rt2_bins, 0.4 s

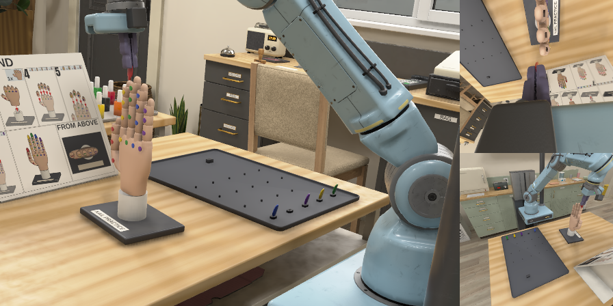R 605 124 301, -20 -1 -98, 10 99 -3, 1. Base. Camera -269 901 466, 60 -75 -27, -76 -64 10

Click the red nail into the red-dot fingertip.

0 135 138 84 128 129 118 255 128 128 128
